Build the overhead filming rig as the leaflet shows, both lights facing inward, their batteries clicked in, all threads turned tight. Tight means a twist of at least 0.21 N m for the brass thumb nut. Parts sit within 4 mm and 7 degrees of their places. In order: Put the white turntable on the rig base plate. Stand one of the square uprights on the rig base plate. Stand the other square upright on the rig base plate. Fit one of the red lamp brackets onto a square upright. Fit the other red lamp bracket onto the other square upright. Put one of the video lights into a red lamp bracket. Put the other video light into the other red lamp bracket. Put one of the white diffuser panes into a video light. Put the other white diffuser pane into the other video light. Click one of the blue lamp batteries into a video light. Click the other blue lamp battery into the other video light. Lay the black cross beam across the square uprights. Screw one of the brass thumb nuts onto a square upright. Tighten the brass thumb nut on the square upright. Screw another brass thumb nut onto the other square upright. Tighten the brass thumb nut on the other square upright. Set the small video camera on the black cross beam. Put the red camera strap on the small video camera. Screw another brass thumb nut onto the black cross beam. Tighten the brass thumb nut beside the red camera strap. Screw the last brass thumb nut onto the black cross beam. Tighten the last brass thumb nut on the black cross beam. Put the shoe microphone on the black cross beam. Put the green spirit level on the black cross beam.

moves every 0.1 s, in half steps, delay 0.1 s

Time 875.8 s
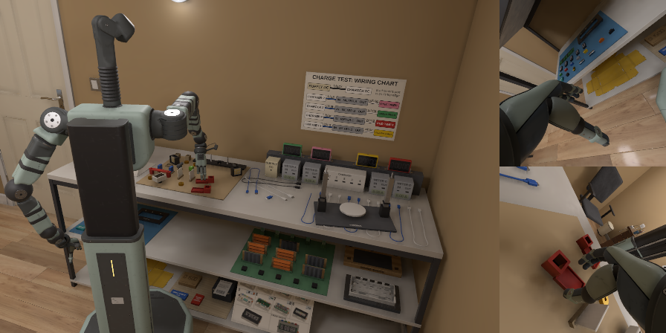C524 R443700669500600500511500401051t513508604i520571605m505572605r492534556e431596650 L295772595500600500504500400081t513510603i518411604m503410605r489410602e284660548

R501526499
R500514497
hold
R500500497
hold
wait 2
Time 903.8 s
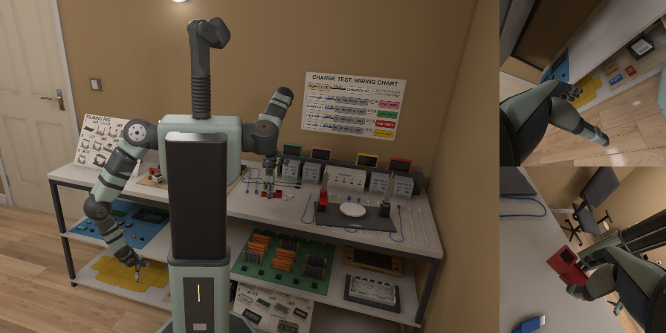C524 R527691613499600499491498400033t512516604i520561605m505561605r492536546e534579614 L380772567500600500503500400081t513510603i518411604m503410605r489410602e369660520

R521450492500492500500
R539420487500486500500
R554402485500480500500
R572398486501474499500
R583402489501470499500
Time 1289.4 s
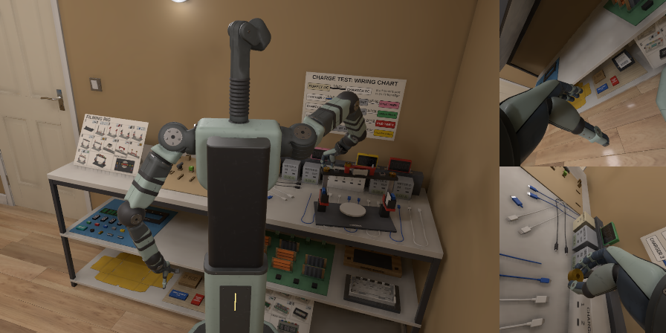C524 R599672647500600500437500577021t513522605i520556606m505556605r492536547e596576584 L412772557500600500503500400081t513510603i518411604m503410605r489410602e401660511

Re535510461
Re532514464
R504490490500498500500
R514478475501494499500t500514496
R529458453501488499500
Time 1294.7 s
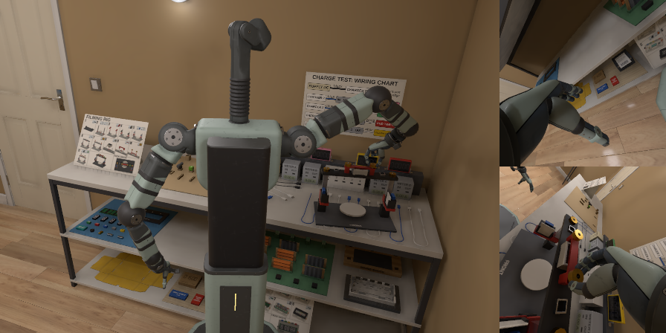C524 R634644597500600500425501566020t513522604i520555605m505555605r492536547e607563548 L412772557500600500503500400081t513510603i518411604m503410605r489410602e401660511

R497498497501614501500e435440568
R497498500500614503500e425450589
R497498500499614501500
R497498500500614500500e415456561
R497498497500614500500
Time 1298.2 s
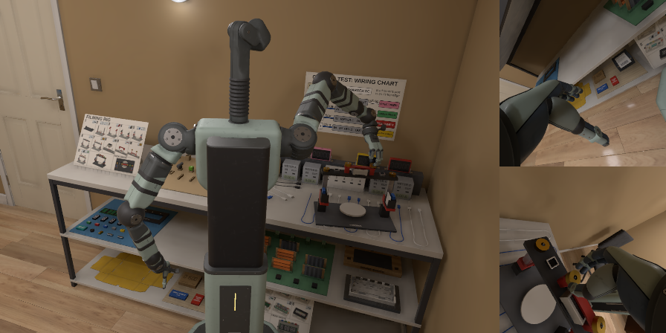C524 R634642597500600500526500403028t512519604i520559605m506560605r492536547e571559593 L412772558500600500503500400081t513510603i518411604m503410605r489410602e401660511

R499498499501384499500r500498505
R501500499500382500500t501500501r500498505
R501498499501382499500r500499504
R501498499501382499500r500500503
R501498499501384499500
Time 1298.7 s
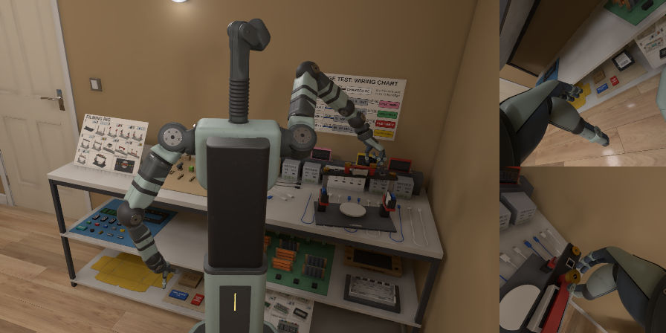C524 R634641597499600500597501477031t512518605i520561606m506561606r492533554e554550592 L412772557500600500503500400081t513510603i518411604m503410605r489410602e401660511

R503498497501386499500r500500501e562466443
R503498497501390499500
R503500497501390499500
R503500500501388499500
R501500499501386499500
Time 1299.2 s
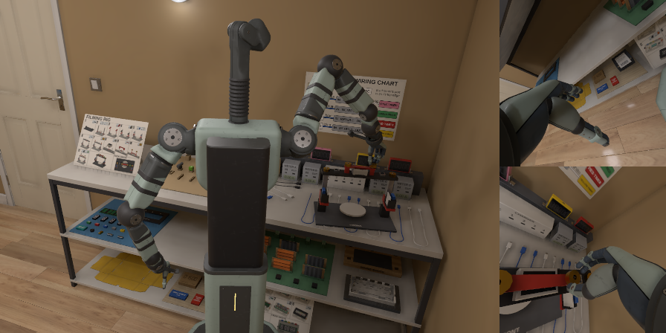C524 R634641597500600500570501571030t513518605i520561606m506561606r492534555e570542576 L412772557500600500503500400081t513510603i518411604m503410605r489410602e400660511

R501498499501382499500e593542460
R501500499500380500500
R499500499499380499500
R499500499500380500500
R498500496500382500500
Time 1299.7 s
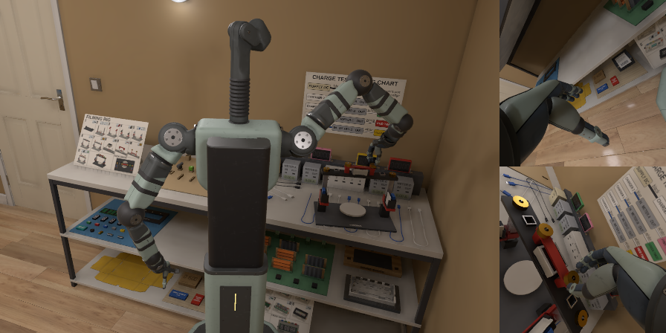C524 R634641597500600500470500595030t513518605i520561606m506561606r492534555e594553563 L412772557500600500503500400081t513510603i518411604m503410605r489410602e400660511

R498502496500392500500
R498502496500406500500e557588460
R501504496500414497500e548578459
R503502497500408497500e527560482
R498502496500396497500
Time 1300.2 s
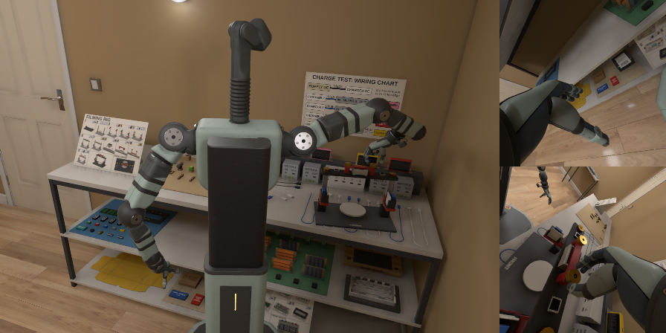C524 R634643597500600500406500533030t513518605i520561606m506561606r492534555e611574554 L412772557500600500503500400081t513510603i518411604m503410605r489410602e401660511

R494500497499388499500e493526550
R496504499499386499500e476496568
R496502502499420499500
R494500500500466500500
R498498496
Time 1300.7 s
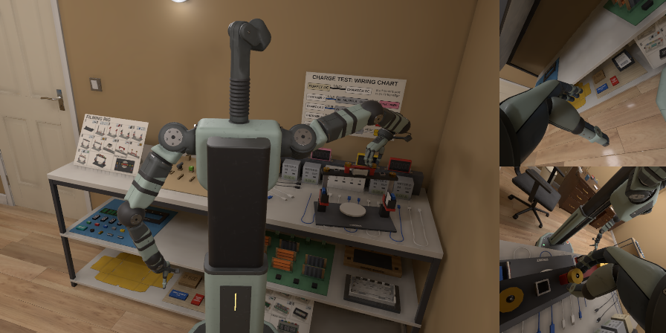C524 R634643597500600500413500451030t513518605i520561606m506561606r492534555e609579564 L412772558500600500503500400081t513510603i518411604m503410605r489410602e400660511

hold
Rt500502500i500498500m500498500
Rt500505500i500495500m500494500e496492504
R497498500499504499500t500505500i500494500
R497496500499508499500t500503500i500497500m500497500
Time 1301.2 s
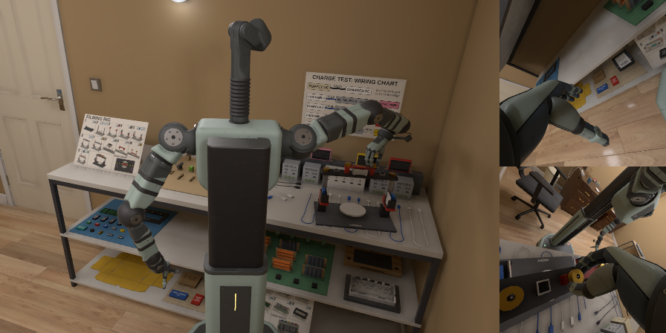C524 R634643597500600500413500450025t513521605i520558606m506558606r492534555e609579565 L412772557500600500503500400081t513510603i518411604m503410605r489410602e400660511

R497498497500510500500t501507498i499497499m499496498e498492496
R498498496503522500500t501515496i499494498m499493497r500500498e501488487
R497498497501540499500t502522493i499491497m499490496
R497498497500568500500t502520493m500490496r500500497
R497496497500596500500t503521493i499490497m500488495
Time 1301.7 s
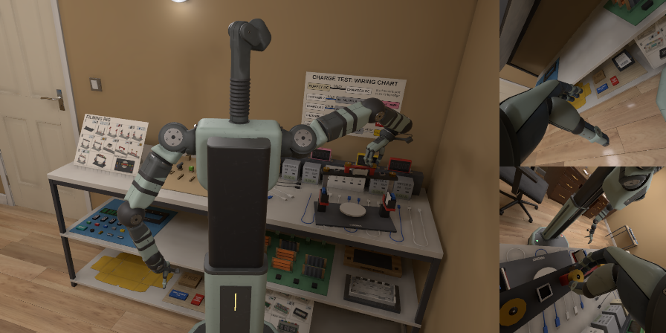C524 R634644597501600500404501473020t512523604i520555605m505557606r492534553e609576562 L412772557500600500503500400081t513510603i518411604m503410605r489410602e400660511

R497496497501610501500r500500498
R497498497501614501500r500500498
R499498499500614500500e471436484
R499498499500616500500r500500498e455434526
R497498500501616501500e441436560
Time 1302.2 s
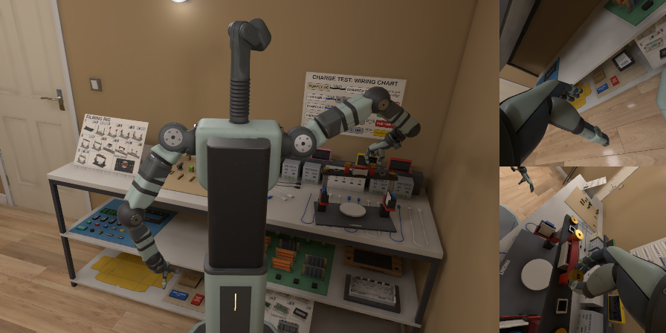C524 R634644597500600499426501567020t512523604i521555605m506557605r492534550e607564551 L412772557500600500503500400081t513510603i518411604m503410605r489410602e401660511

R499498501501614501500e429444579
R500496503500614500500r500501498
R501496501500614500500e422448551
R500498497501614499500
R500498497501614499500
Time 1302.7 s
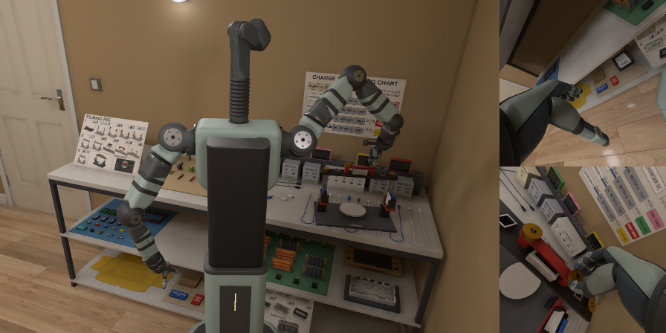C524 R634644597499600499522501598020t513523604i521555605m506556605r492535548e589549566 L412772557500600500503500400081t513510603i518411604m503410605r489410602e400660511

R501498499500612500500m499489496r500501500
R500498500500608500500
R500498500500606500500
R501500499500604500500
R501500499500608500500
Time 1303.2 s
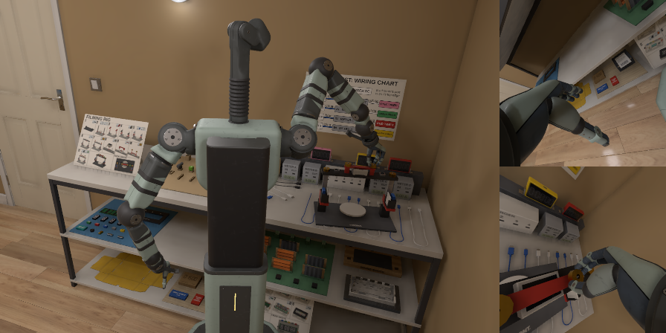C524 R634644597500600499594500534020t513523604i521555605m505556605r492535547e564546583 L412772558500600500503500400081t513510603i518411604m503410605r489410602e401660511

R500498497500612500500
R501500496500614500500
R501500496501616501500
R500500497501616499500
R500500497500616500500
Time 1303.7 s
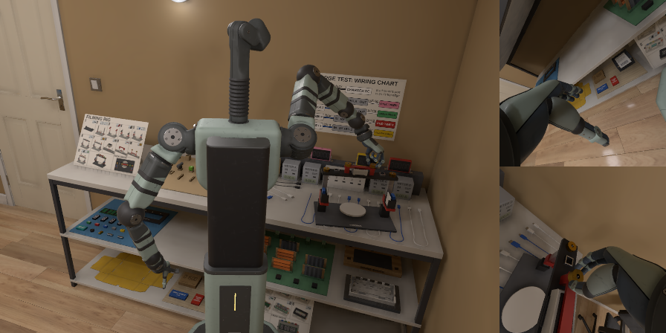C524 R634644597500600500578500437020t513523604i521555605m505557605r492535547e555554594 L412772558500600500503500400081t513510603i518411604m503410605r489410602e401660511

R498498496501616501500
R498498496501616501500
R498500496499616501500
R497498497499614501500
R497498497501614501500
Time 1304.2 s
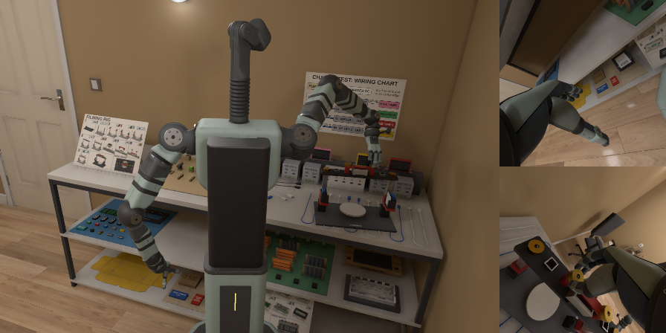C524 R634644597501600500483500401020t513523604i521555605m505557605r492535547e576562592 L412772557500600500503500400081t513510603i518411604m503410605r489410602e401660511

R497498497501616501500
R496498496501594501500
R497498497501548501500
R497498497500512500500
hold
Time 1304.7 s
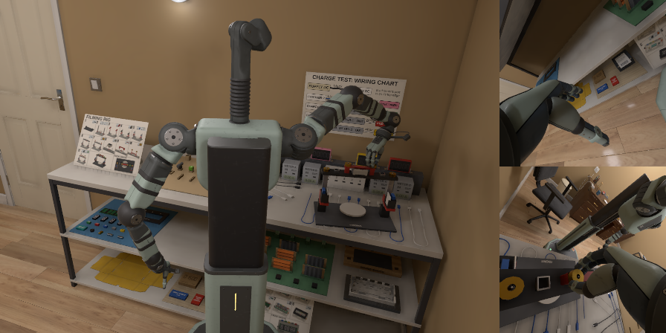C524 R634644597500600500421500439020t512523604i521555605m505557605r492535547e594570582 L412772557500600500503500400081t513510603i518411604m503410605r489410602e401660511

R497498500500500500500
hold
hold
R496498496500492500500t502517495i498492498m500491497
R497496497500478500500t501507498i499497499m500496499
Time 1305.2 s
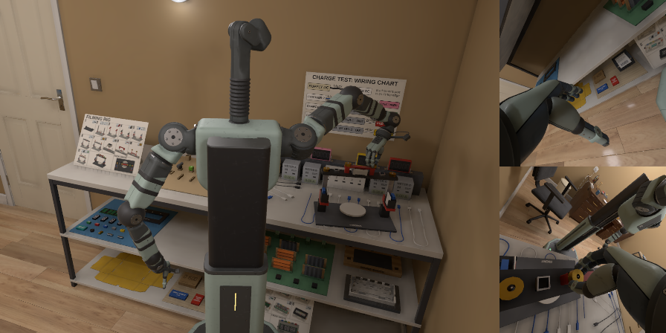C524 R634644597500600500421500439020t513523604i521555605m505556605r492535547e594570582 L412772557500600500503500400081t513510603i518411604m503410605r489410602e401660511

R499494499501440499500t499500500i501500500m500501500
R499492499500404497500t499500500i501500500
R496488499499386499500t499499500i500501500
R496488499499382499500m500501500
R497492497500380500500t499498500i499503500m500503500e394458531
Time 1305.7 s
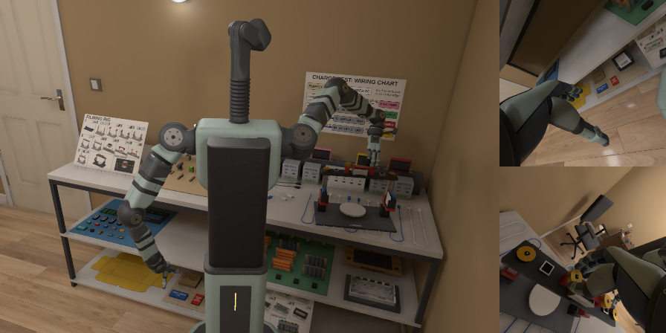C524 R634643597500600500481500402024t513521605i521557605m505558606r492535547e581564590 L412772558500600500503500400081t513510603i518411604m503410605r489410602e401660511

R498494496500382500500t500497500i500503500
R498496496501382499500i500503500r500499503
R501498499501382499500r500499504
R500498500501382499500i499501500r500499505
R500500500501382499500r500499505
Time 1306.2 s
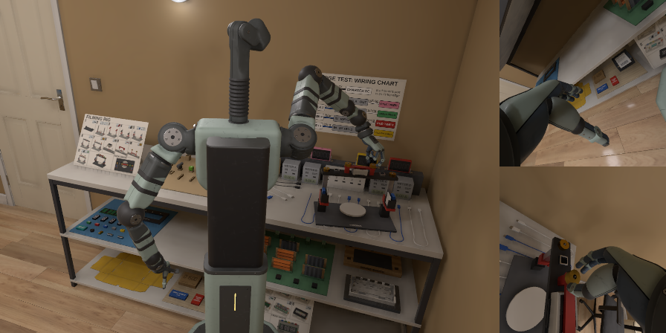C524 R634642597500600500579500438030t513518605i521560605m505561606r492534551e557554594 L412772557500600500503500400081t513510603i518411604m503410605r489410602e401660511

R501498499500382497500e497470473
R501498499500382497500
R501498499501386499500
R503498497500390500500r500500501
R503500497500390500500
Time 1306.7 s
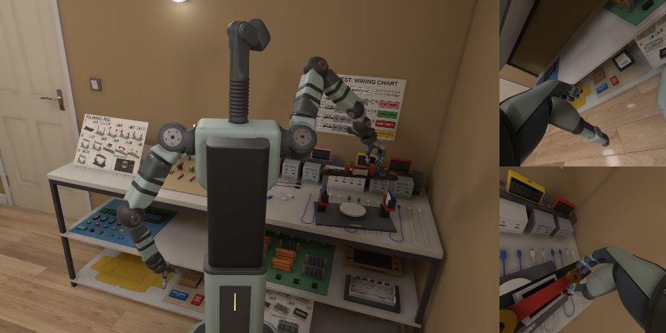C524 R633642597500600500592500538030t513518605i520560605m505561606r492534555e560545585 L412772557500600500503500400081t513510603i518411604m503410605r489410602e400660511

R504500498501388499500
R501500499501386499500
R501498499500382500500e594538450
R500498500500380500500e587558479
R499500499500380500500
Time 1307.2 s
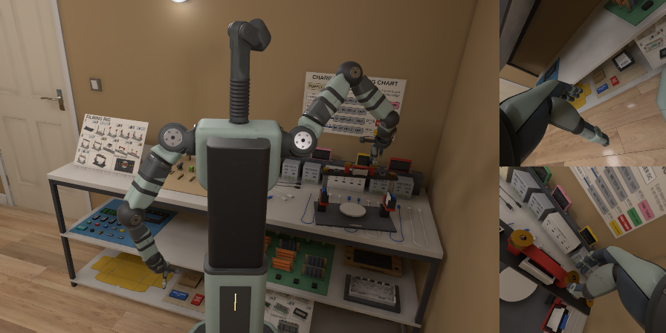C524 R634641597500600500514500599030t513518605i520560605m505561606r492534556e585546566 L412772557500600500503500400081t513510603i518411604m503410605r489410602e400660511

R497502497500380500500
R498502496500382500500e577576454
R498500496500392500500
R498500496500402500500
R501504496500410497500e544578464
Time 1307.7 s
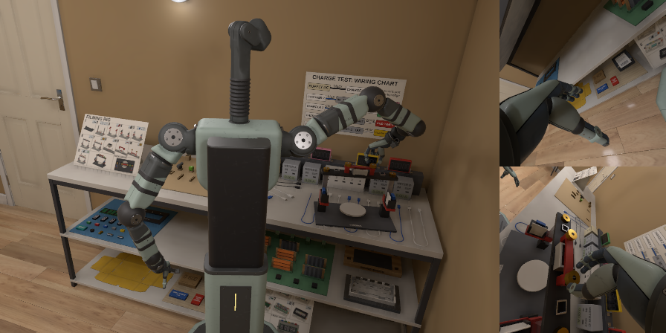C524 R634642597499600500421499561030t513518605i520560605m505561606r492534556e606565558 L412772557500600500503500400081t513510603i518411604m503410605r489410602e401660511

R503504497498404496500e529564483
R496500499499394499500e509544519
R497502497499388499500
R496502499499390499500e478498566
R497502500499424499500
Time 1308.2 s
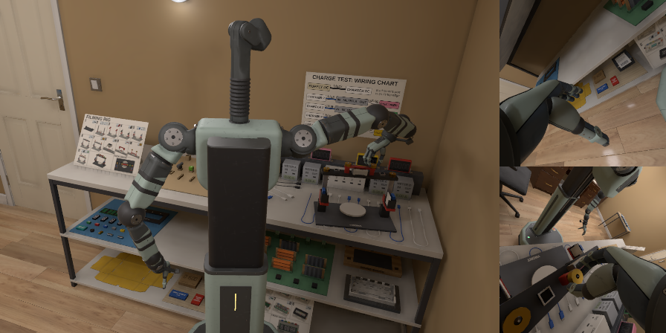C524 R634644597500600500407500463030t513518605i520560605m505561606r492534556e611580562 L412772557500600500503500400081t513510603i518411604m503410605r489410602e401660511

R496500499500468500500
hold
hold
R499498499
hold
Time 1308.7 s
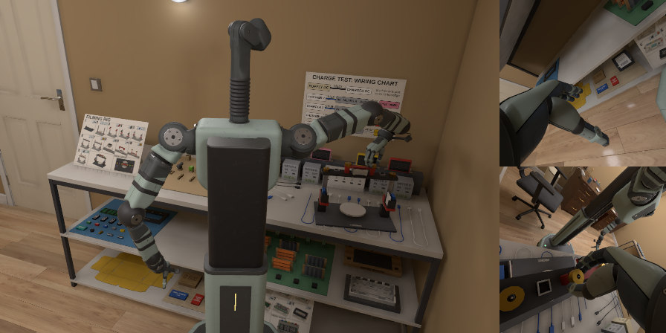C524 R634644597500600500413500450030t513518605i520560605m505561606r492534556e609580565 L412772557500600500503500400081t513510603i518411604m503410605r489410602e401660511

Rt500503500i500497500m500496500e496492502
R497498497500502500500t500505500i500495500m500494500
R497496497500506500500t500505500i500495500m500494499
R498496496500510500500t500501500i500499500m500499499e500490494
R499498499500518500500t501508498i500497499m500496498r500500499e500486492
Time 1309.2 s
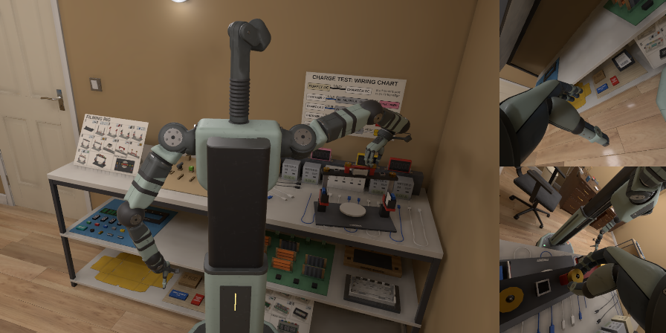C524 R634644597500600500412500453024t513521605i520557606m505557606r492534556e609579565 L412772557500600500503500400081t513510603i518411604m503410605r489410602e400660511

R499498499500532500500t502516495i499493498m500492497r500500497
R499498499500554500500t502521493i499490497m500489496
R497496497501584499500r500500497
R497496497503606500500i498490497m500488496
R497496497501614501500i498490497r500500498
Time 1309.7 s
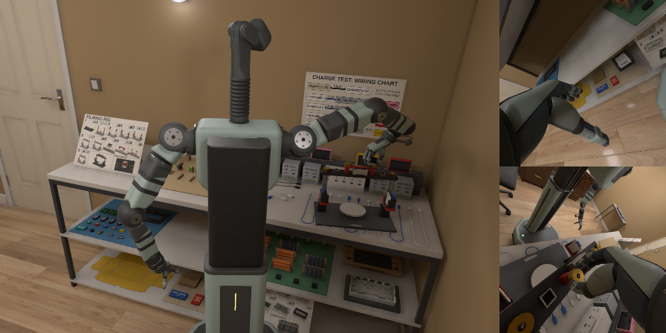C524 R634644597501600500400501502020t512523604i520556605m505557605r492534552e610575558 L412772558500600500503500400081t513510603i518411604m503410605r489410602e401660511

R497498497500616500500r500500498e479438473
R497498497500614500500e461434510
R497496500501614501500t503520493m499488495r500500498e447436547
R497496503501614501500e434440570
R497496503501616501500e426446576
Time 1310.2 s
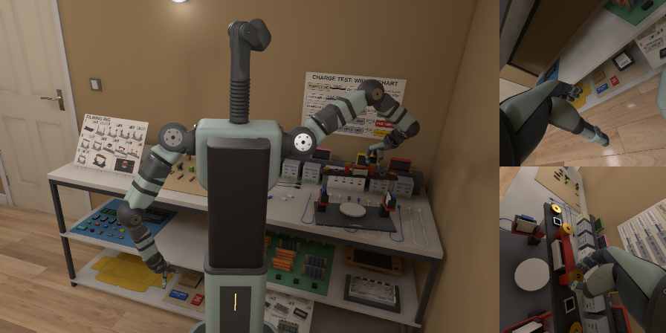C524 R634644597500600500453500588020t512523604i520556605m505557605r492534549e602559555 L412772557500600500503500400081t513510603i518411604m503410605r489410602e400660511

R499496501500616500500r500501499
R499496501500614500500
R500496500500614500500
R499496499500612500500m500489496r499501499
R499496501500608500500
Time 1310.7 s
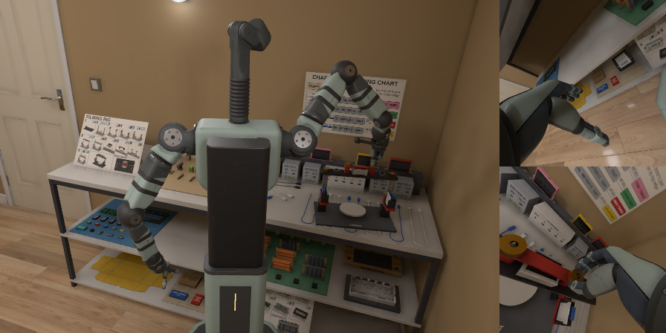C524 R634644597499600500554501584020t513523604i520556605m505556605r492535548e582546571 L412772557500600500503500400081t513510603i518411604m503410605r489410602e400660511

R499498501500606500500
R500498500500606500500
R499498499500606500500
R500498500500610500500
R500498500500614500500
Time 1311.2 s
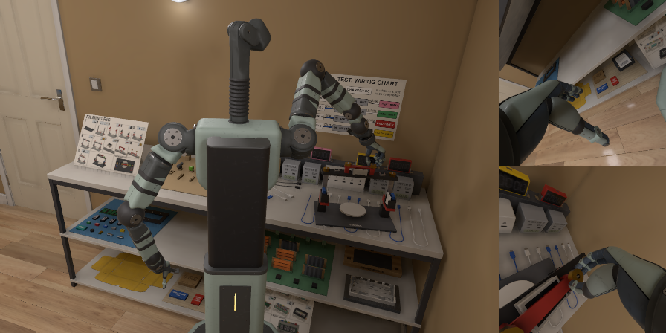C524 R634644597500600500600500504020t512523604i520556605m505557605r491535547e557549589 L412772558500600500503500400081t513510603i518411604m503410605r489410602e401660511

R500498500500616500500
R499498499500616503500
R500498497500616503500
R500498497500616503500
R499496499500616500500
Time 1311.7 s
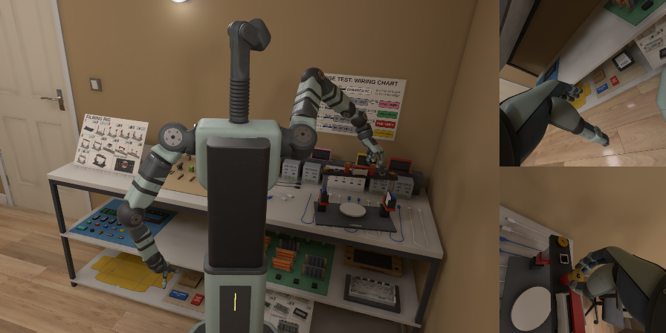C524 R634644598500600500553500415020t512523604i520556605m505557605r491535547e559556595 L412772557500600500503500400081t513510603i518411604m503410605r489410602e401660511

R499498499500616500500
R497496497501616501500
R497496497501616501500
R497496497501614501500
R496496499500606503500
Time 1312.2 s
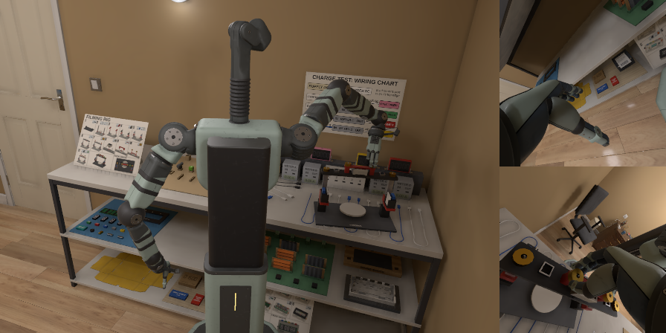C524 R634644598501600500451500413020t513523604i520556605m505557605r491535547e584565589 L412772557500600500503500400081t513510603i518411604m503410605r489410602e401660511

R496496499500568503500
hold
R496496499501504499500
hold
R496496499
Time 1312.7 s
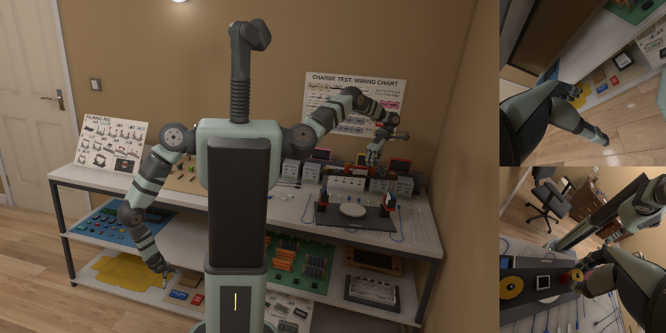C524 R634644598500600500420500440020t513523604i520556605m505556605r491535547e594570582 L412772557500600500503500400081t513510603i518411604m503410605r489410602e401660511

R496496499500496500500t502515495i499492498m500492497r500501500
R496496499500490500500t501505499i500497499m500497499r500501500
R496496499500478500500t499500500i500501500m500501500r500499500
R497492497501440499500t499500500r500499500
R497490497501402499500t499500500i499501500m500501500
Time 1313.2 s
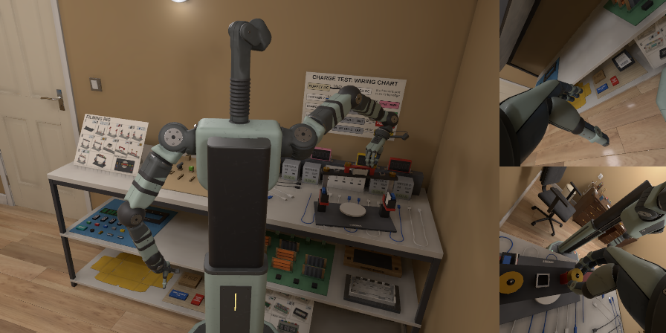C524 R634644598500600500428500430023t514521605i521557605m505557606r491535547e593570584 L412772557500600500503500400081t513510603i518411604m503410605r489410602e401660511

R496488499499384499500t499500500m500501500
R497488497499382499500t500497500i500502500m500503500
R500492497500382500500i500503500e395460532
R500496497501384499500i500502500e396464522
R498498496501384499500t500499500r500499504
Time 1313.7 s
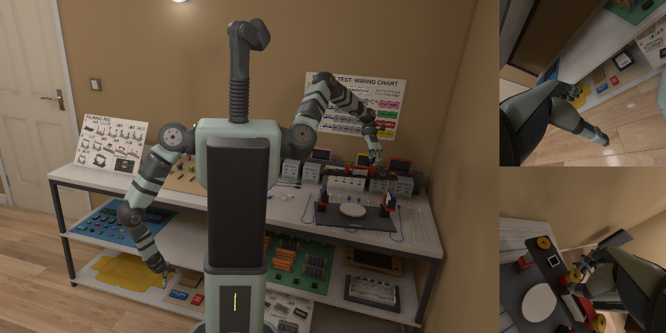C524 R634642598499600500525500403029t513519605i520561605m505560606r491535547e570560594 L412772557500600500503500400081t513510603i518411604m503410605r489410602e401660511

R500496497501382499500
R499498499501382499500r501499505
R500498500501382499500r501500505
R501498499501382499500
R503498497500382497500t499500500r500500502e529466462
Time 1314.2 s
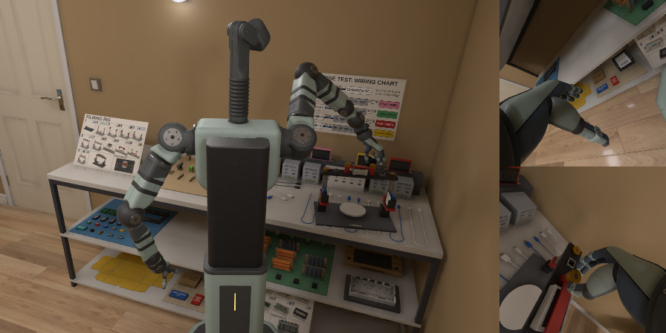C524 R633642598499600500597501476030t513518605i520561605m505561606r492534554e553551593 L412772557500600500503500400081t513510603i518411604m503410605r489410602e401660511

R503500497500386497500
R501500499501390499500
R501500499501390499500
R504498498501388499500
R503498497500384500500
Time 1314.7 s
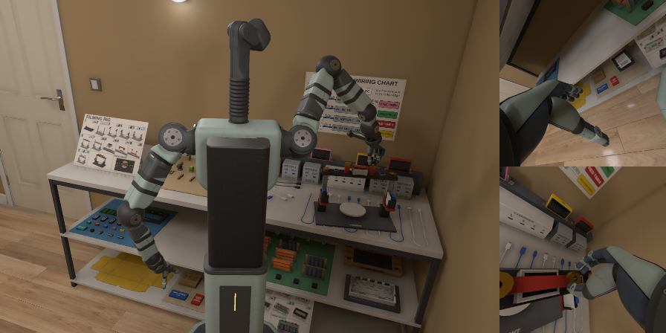C524 R633642598500600500571500571030t512518605i520561605m505561606r492534555e569543578 L412772557500600500503500400081t513510603i518411604m503410605r489410602e401660511

R501500499500382500500
R501500499500380500500
R500500497500380500500
R498500496500380500500
R497500497500382500500
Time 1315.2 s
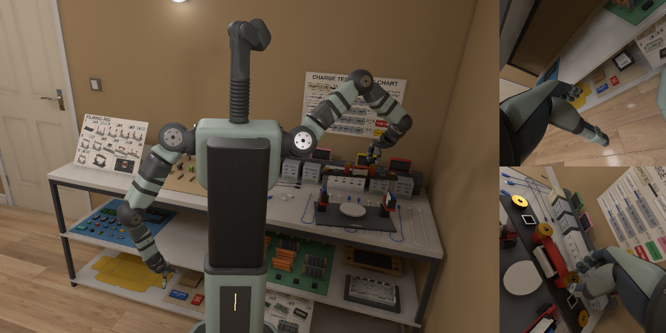C524 R634642598500600500470500596030t512518605i520561605m505561606r492534555e594552562 L412772557500600500503500400081t513510603i518411604m503410605r489410602e401660511

R497500497500392500500
R500502497500404500500
R501504496500410497500e546584467
R503504497501404496500e528562484
R497500497499394499500
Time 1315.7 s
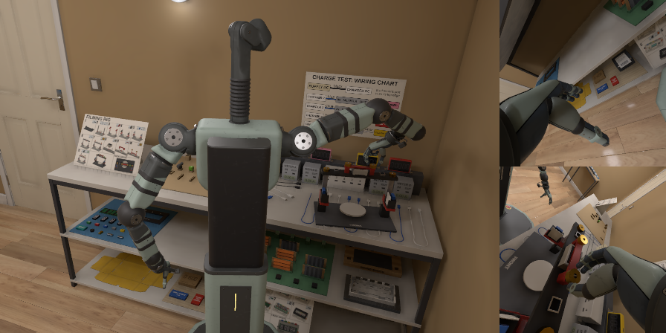C524 R634643598500600501405500532030t512518605i520561605m505561606r492534555e611575554 L412772557500600500503500400081t513510603i518411604m503410605r489410602e400660511

R496502496499388499500e493524550
R496504499499388499500e475490566
R496500502500424500500
R496498499500470500500
R498498496
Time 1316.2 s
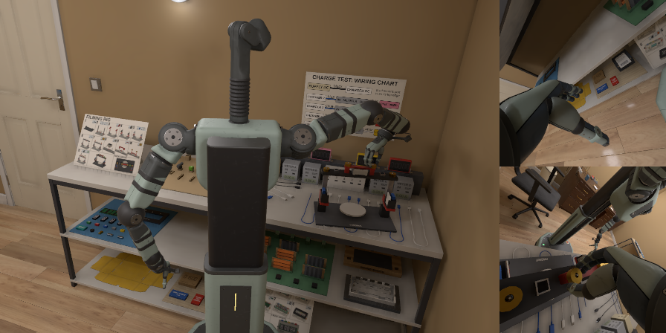C524 R634644598500600500413500451030t512518605i520561605m505561606r492534555e609579564 L412772558500600500503500400081t513510603i518411604m503410605r489410602e401660511

hold
Rt500502500i500499500m500498500
Rt500505500i500495500m500494500e496492504
R497498500500502500500t500505500
R497498497500506500500t500505500i500495500m500495500
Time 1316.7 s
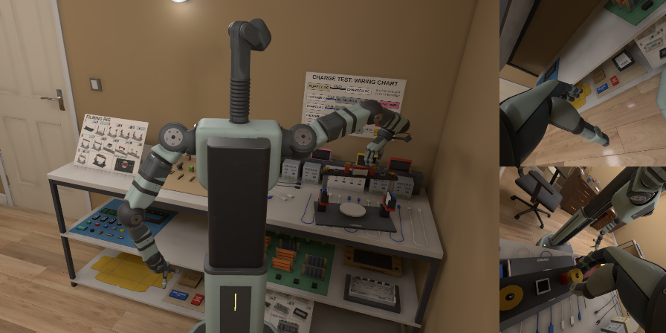C524 R634644598500600500413500451024t512521605i520558606m505557606r492534555e609578565 L412772557500600500503500400081t513510603i518411604m503410605r489410602e401660511

R498498496501512499500t501506498i499497499m500497498e500492494
R500498497501526499500t502515496i499494498m500494497r500500498
R499498499500542500500t503522492i499491497m500490495
R498498496500570500500t503520493i499490497r500500497
R497496497501596501500t502520493i498489497m500489496
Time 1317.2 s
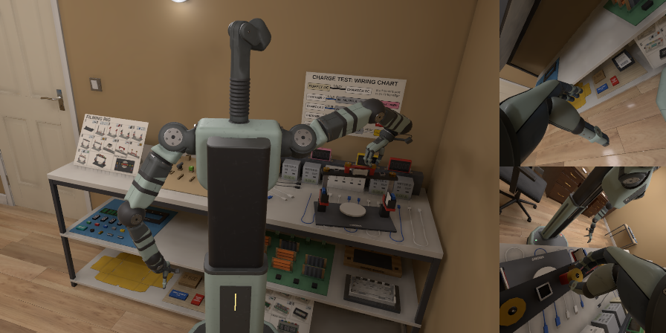C524 R634644598500600500403500474020t512523604i520557605m505556605r492534553e609577562 L412772557500600500503500400081t513510603i518411604m503410605r489410602e401660511

R497496497501612501500r500500498
R497498497501614501500m500490496r500500498
R497498497500614500500e470434486
R496498499500614500500t503521493i499490497r500500498e455434526
R496498502500616503500e439436561
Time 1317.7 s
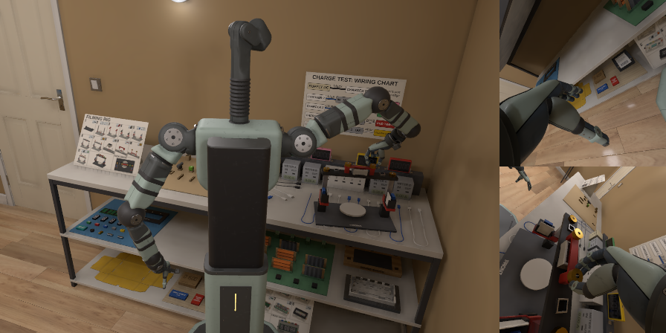C524 R634644597501600500427501569020t511523604i520556605m505556605r492534550e607564551 L412772557500600500503500400081t513510603i518411604m503410605r489410602e401660511

R497498503501614501500t504521493r500501498e430444577
R497496503501614501500
R496496502500616500500e422448551
R497498500500614500500t504521493r500501499
R497498500500612500500
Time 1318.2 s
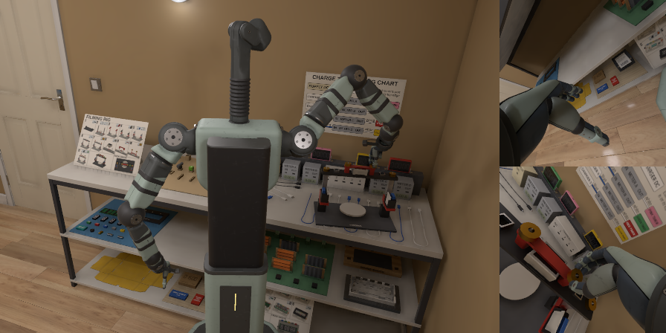C524 R634644597500600500525500597020t512523604i521556605m505556605r492535548e589549566 L412772557500600500503500400081t513510603i518411604m503410605r489410602e401660511

R496498502500610500500
R496498502500606500500
R497498503500604500500
R499500501499604501500
R499500501499606501500
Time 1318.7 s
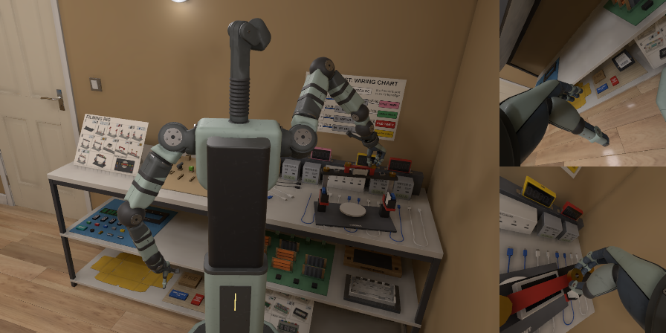C524 R634644597500600500595500533020t512523604i521556605m505556605r492536547e565545583 L412772557500600500503500400081t513510603i518411604m503410605r489410602e401660511

R499500501500612500500
R499500501500616500500
R500500500499616501500t505521493
R500500500499616501500
R500500500499616501500
